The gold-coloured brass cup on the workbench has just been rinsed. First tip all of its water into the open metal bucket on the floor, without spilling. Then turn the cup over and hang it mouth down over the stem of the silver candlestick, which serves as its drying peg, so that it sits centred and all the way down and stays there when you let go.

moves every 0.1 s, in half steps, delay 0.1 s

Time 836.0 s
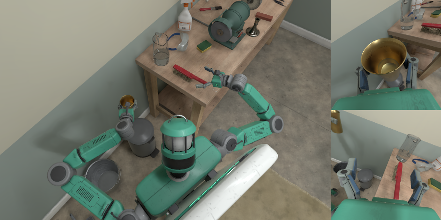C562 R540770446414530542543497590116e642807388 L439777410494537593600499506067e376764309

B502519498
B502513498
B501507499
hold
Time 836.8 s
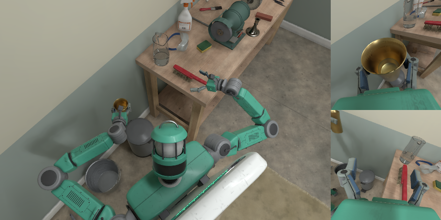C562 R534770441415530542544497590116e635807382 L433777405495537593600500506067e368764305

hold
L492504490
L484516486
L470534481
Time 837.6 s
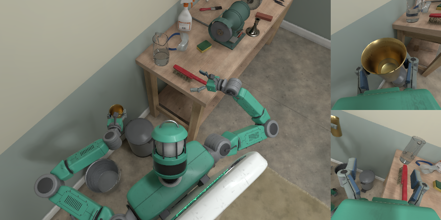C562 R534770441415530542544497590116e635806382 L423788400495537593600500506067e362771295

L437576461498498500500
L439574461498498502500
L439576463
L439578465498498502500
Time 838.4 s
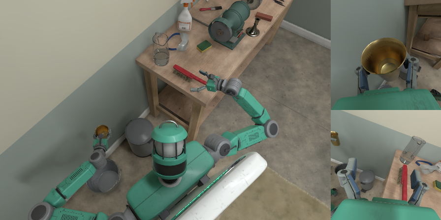C562 R534770441415530542544497590116e635806382 L397824386491538592600504508067e354790266

L443580463498496504500
L443580465496496506500
L443582465496494508500
L445582467496494508500
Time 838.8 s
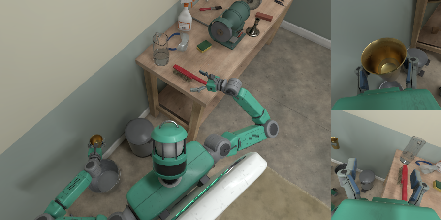C562 R534770441415530542544497590116e635806382 L384842378487540591599507511067e355798255

L447584467496494508500
L449584467496494508500
L449586467496492508500
L449586469494492508500
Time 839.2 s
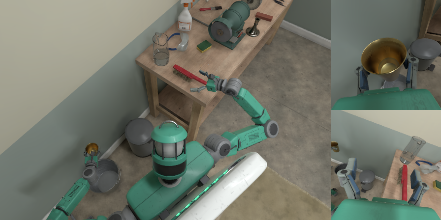C562 R534770441415530542544497590116e635807382 L373861371481541589598514515067e357806249

L453588469494492510500
L455588471494490512500
L455590471494490512500
L457590473492488512500e524550507
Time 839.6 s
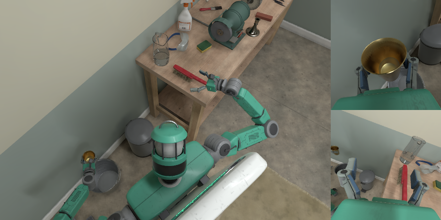C562 R534770441415530542544497590116e635807382 L362881365472543586596522520067e361814248

L459592475492488512500
L463594475492488514500
L465594477492488516500
L472598481490486516500
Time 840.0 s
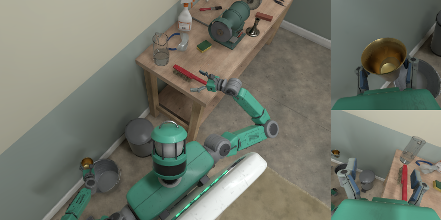C562 R534770441415530542544497590116e635807382 L353902360461544581591532526067e367826250

L474598483490486516500
L480600484490486518500
L484600486488486520500
L488590492485492522500
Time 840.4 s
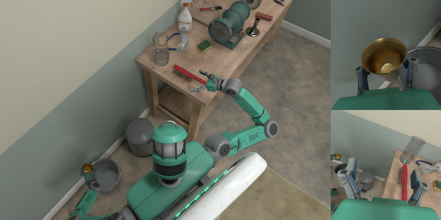C562 R534770441415530542544497590116e635807382 L347925356448543574583545532067e376838260

L492574494481500524500
L496548496479508525500
L498528498477514523500
L498516500476518521500e516508518
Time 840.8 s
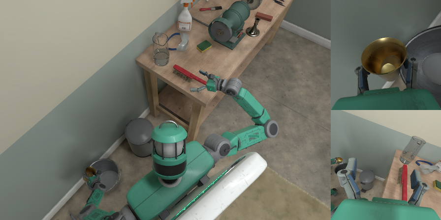C562 R534770441415530542544497590116e635807382 L345942355440542568573563525067e389848273

L500512500476520521500e512506512
L500512498476520521500e508504512
L500508500476520521500
L500508498478518521500
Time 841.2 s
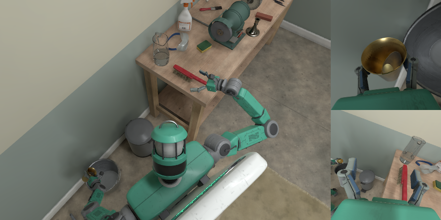C562 R534770441415530542544497590116e635806382 L345945355443545569564577502067e392849276

L500506498478518521500
L502506498476520521500
L500504500476520521500
L500502500478520521500
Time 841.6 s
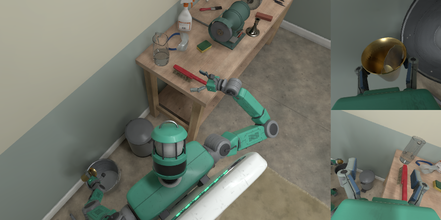C562 R534770441415530542544497590116e635806382 L345948355446549569550584480067e392849278

L502500500479520523500
L500498498477518523500
L500498498477518523500
L500498498479516523500
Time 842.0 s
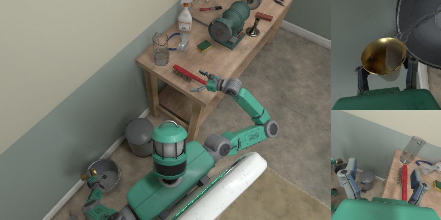C562 R534770441415530542544497590116e635806382 L345949355448552568531586459067e391848279

L500498498479516523500
L500496500479516523500
L500496498479516523500
L500498498477516525500
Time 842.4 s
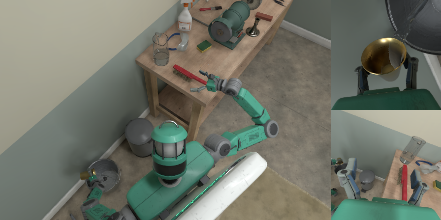C562 R534770441415530542544497590116e635806382 L345949355447554566511581442067e390847280

L498498498477516525500
L500496500479516525500
L500496498479516525500
L502498498477516525500e504502504
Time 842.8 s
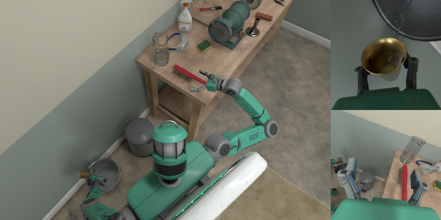C562 R534770441415530542544497590116e635806382 L345949355445555563489570429066e389846281

L502498498479514523500
L502498498480512520500
L500496500484512518500
L498496498488508512500
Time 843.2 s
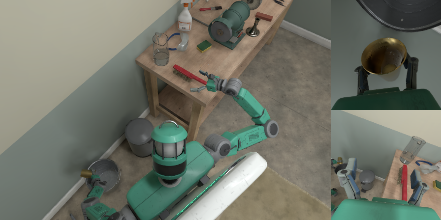C562 R534770441415530542544497590116e635806382 L345949355442556560470554421066e390846282

L498496498492506508500
hold
hold
L500496498
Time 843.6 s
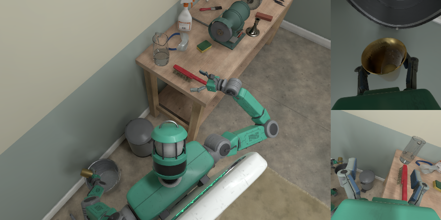C562 R534770441415530542544497590116e635806382 L345949355441556559463546420066e390845283

hold
hold
L502486500
L506472504502502502500
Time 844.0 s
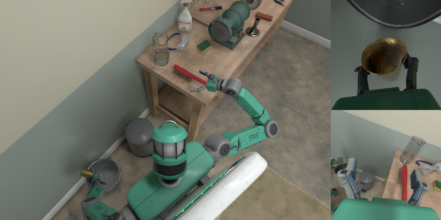C562 R534770441415530542544497590116e635806382 L345949355441555559463546420066e390845283

L512450508504502504500
L520432510504504506500
L526416515504506508500e445456471
L532406521506508510500e451456473
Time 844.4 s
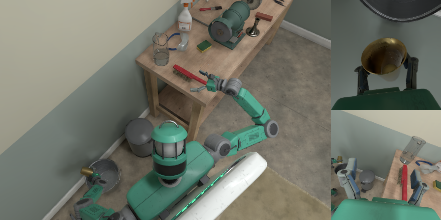C562 R534770441415530542544497590116e635806382 L348939357441553561461547421066e381839279

L539402525508508510500e460458483
L545404529508508510500e470464491
L551408531508508510500e478470497
L553410531508508512500e482474502
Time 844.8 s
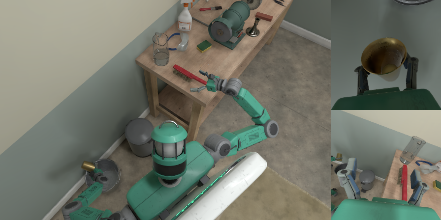C562 R534770441415530542544497590116e635806382 L356919362441546566453547425066e371829274

L555414533508510512500e486478506
L557416533510510512500e490482510
L559414535510510512500e494484516
L561418535510510512500e498486520
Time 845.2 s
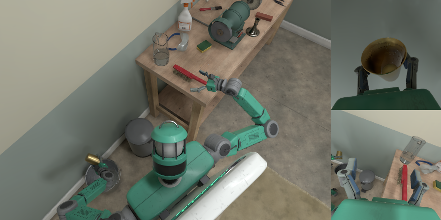C562 R534770441415530542544497590116e635807382 L368901369442537573444547432066e368824275

L563418537510510514500e501488524
L563420535510510514500e503490528
L563420535510510512500e503490532
L565422537510512512500e505490534
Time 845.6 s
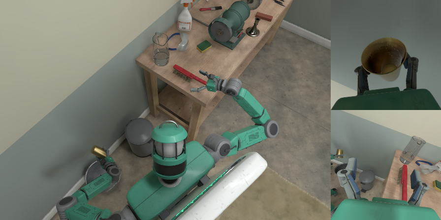C562 R534770441415530542544497590116e635806382 L382883377445527579435546439066e368821280

L565422537510512514500e509490538
L567422534510512514500e511488540
L567420534510510514500e513488544
L567422534510510514500e515488546
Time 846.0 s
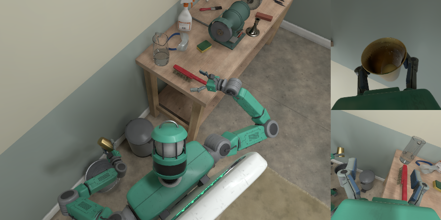C562 R534770441415530542544497590116e635806382 L396867385450516585426543449066e369818287

L567424536510512514500e515486548
L567424534510512514500e517484548
R490492494500498498500 L569422534510512514500e519482550
R478490489498496496500 L569422534510512514500e521480550
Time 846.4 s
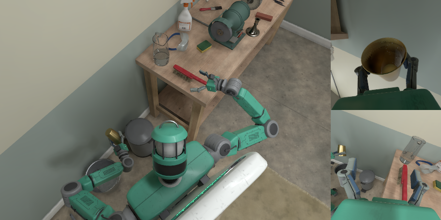C562 R534770441415530542544497590116e635806382 L411851393456505590418538458066e372815297

R462486479496494492500 L569424532510512516500e523478549
R449482471496492490500 L567424532510512516500e525476549
R439480465496490490500 L569422532512514514500
R435482461496490490500 L569422532512514514500
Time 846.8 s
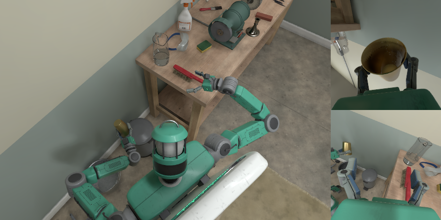C562 R526768438415536538540497592116e634798389 L426834401464494593410531468066e377811308

R433482460496490490500 L569422532510512516500
R435482459496490488500 L569422530510512516500e531468547
R435482459496488488500 L569422528510514516500e531468543
R435484459496488490500 L567422526512514516500
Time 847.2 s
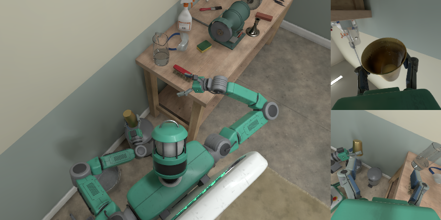C562 R512764430416544530532497595116e629783401 L441818409475482595405523479066e383803319

R435486459496490490500 L569420526512514516500
R437486459496490490500 L569420526510514516500
R439486461496490490500 L567418524510514516500e535458535
R443486465496490492500 L564420521510514514500
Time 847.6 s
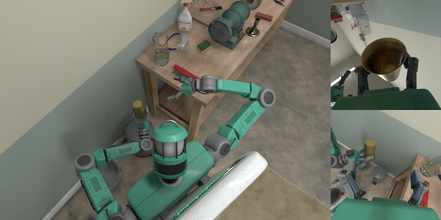C562 R498762422417552522525498597116e620766411 L456802416487472595401512490066e390794328

R457490471496492494500 L558428517510512514500
R474492481498496496500 L548438513508510512500
R488494488500498498500 L534454509506508508500
L522468503504504506500
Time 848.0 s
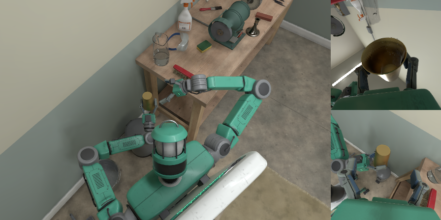C562 R489761416419557516519500598116e612755415 L469787420499465594400502500066e396785333

R500496496 L510484500
L502492498502502500500
hold
hold
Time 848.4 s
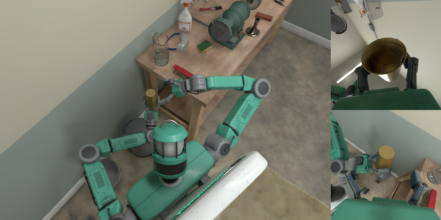C562 R488760416419557516519500598116e611755416 L472783421502463593400500502066e397782334

hold
hold
R500494496
R500494494
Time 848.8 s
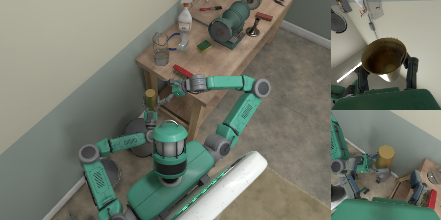C562 R488760416419557516519500598116e611755416 L472783421502463593400500502066e397782334

R500494494
hold
hold
hold
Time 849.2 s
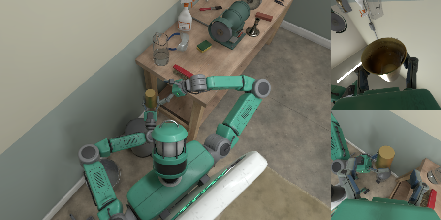C562 R488760416419557516519500598116e611754416 L472783421502463593400500502066e397782334

hold
hold
hold
hold
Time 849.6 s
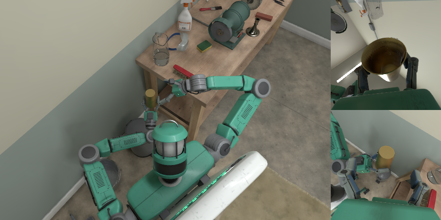C562 R488760416419557516519500598116e611754416 L472783421502463593400500502066e397782334

hold
hold
hold
hold
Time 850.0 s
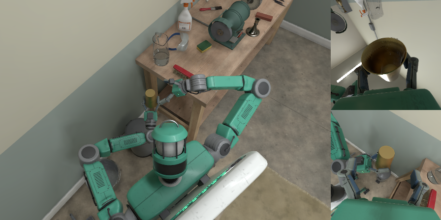C562 R488760416419557516519500598116e611754416 L472783421502463593400500502066e397782334

hold
hold
hold
R492502498
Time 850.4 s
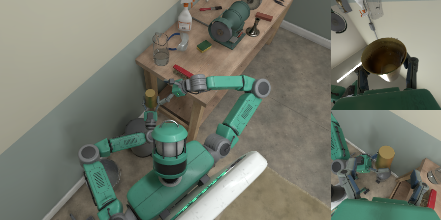C562 R488760416419557516519500598116e611754416 L472783421502463593400500502066e397782334

R482510500
R470520503498500500500
R458528505
R450536507498500498500
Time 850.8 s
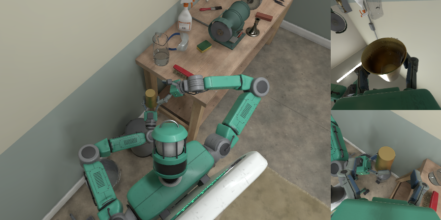C562 R485763417419557515519500598116e609753417 L472783421502463593400500502066e397782334

R448536507
R456530505
R466520503
R476514501
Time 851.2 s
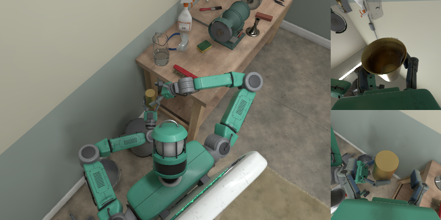C562 R474771419420558515519501598116e600749421 L472783422502463593400500502066e397782334

R484510498
R492502498
hold
hold
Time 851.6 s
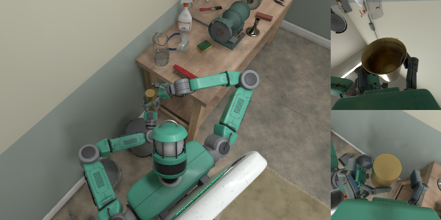C562 R470774419420558515519501598116e597748423 L472783422502463593400500502066e397782334

R500496496500500500460
R500496496500500500460
R500496496502500500460
R500496496502500500460
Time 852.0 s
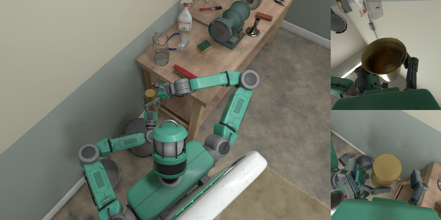C562 R470773419420558515519501598114e597748423 L472783422502463593400500502066e397782334

R498498496500500500460
R498498498500500500460
R500498498500500500460
R500496496500500500460
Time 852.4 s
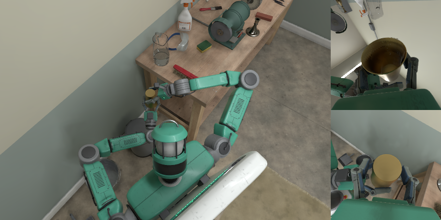C562 R470774419420558515519501598071e597748423 L472783421502463593400500502066e397782334

R500496496500500500490
R500496496500500500490
R500496496500500500490 L500496496500500500535
hold
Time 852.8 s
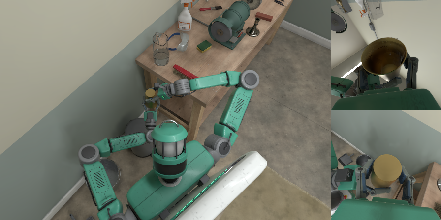C562 R470773419420558515519501598058e597748423 L472783421502463593400500502066e397782334

hold
hold
hold
hold
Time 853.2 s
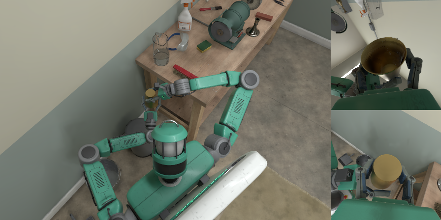C562 R470773419420558515519501598058e597748423 L472783421502463593400500502094e397782334

L500498496
L500502486
L499506474
L497514454e490516492
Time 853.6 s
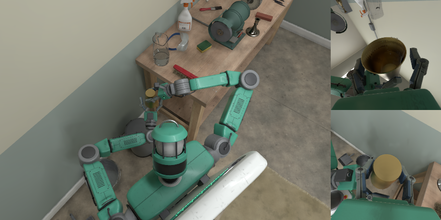C562 R470773419420558515519501598058e597748423 L472783421502463593400500502102e397782334

R500496498 L497520436e486522488
R502492508 L500518416e480522484
R508488520502502502500 L504508408e484518486
R517484536502504502500 L508488418500498500500
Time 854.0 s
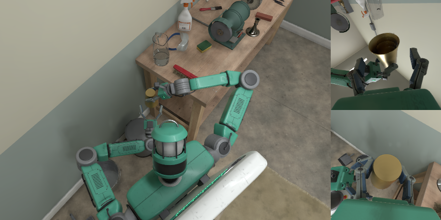C562 R470773420420558515519501598058e597748423 L472788408502463593400500502102e393786331

R521480546502506500500 L513466436
R519480542 L511464456
R513484526500504500500 L507474472
R506490512 L502486486
